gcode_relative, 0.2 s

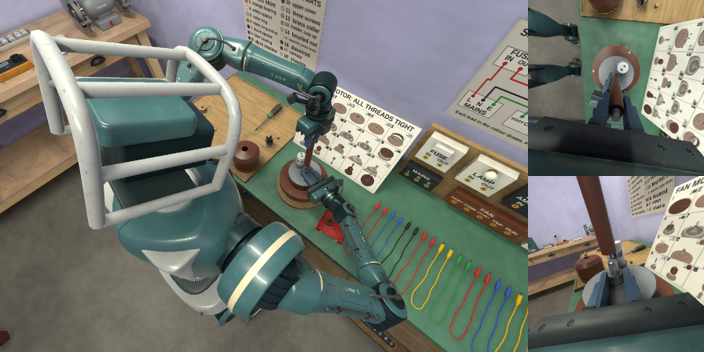R 449 -52 131, 28 96 -7, 96 -28 0, 25. L 451 -44 300, 0 0 -100, 99 -14 0, 23. Base. Camera -10 -288 928, 36 37 -85, 67 -74 -3

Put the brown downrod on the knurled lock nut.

T1 G91 G1 X0.0 Y0.0 Z0.0 A0.0 B0.0 C0.0 S14.8
T2 G91 G1 X0.2 Y-0.4 Z0.0 A0.0 B0.0 C0.0 S11.7
